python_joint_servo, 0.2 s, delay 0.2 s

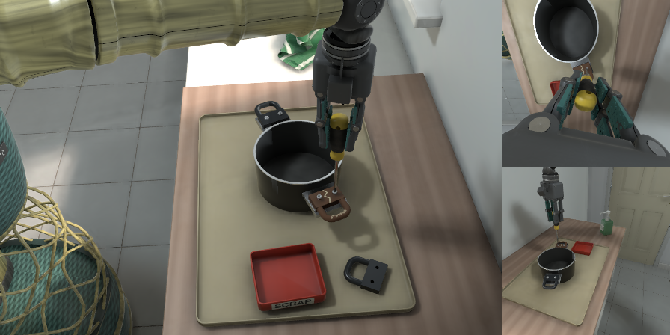R joints 136 11 41 71 145 79 130, 860 -49 236, 1 -1 -100, 99 -11 1, 27. Torso joints 435. Camera 845 -688 836, -13 67 -73, 99 14 -5
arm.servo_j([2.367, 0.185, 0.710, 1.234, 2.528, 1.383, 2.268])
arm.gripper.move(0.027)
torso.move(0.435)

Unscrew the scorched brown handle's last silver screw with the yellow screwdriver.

arm.servo_j([2.323, 0.231, 0.808, 1.236, 2.438, 1.412, 1.846])
arm.gripper.move(0.017)
